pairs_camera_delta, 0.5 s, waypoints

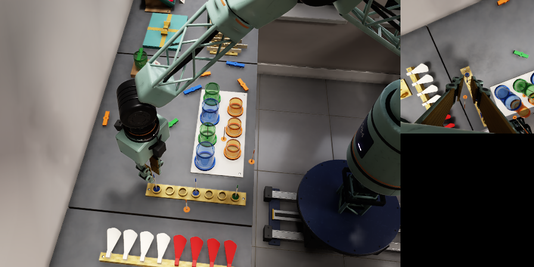R -147 117 1150, 0 55 84, 59 -68 45, 23. Base. Camera 1979, 0 -55 -84

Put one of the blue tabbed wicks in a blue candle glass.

position x=+0 y=+6 z=+10 rotation rx=+0.1 ry=-0.2 rz=+0.0 | base forward=+1 left=+0 turn_left=+0.0
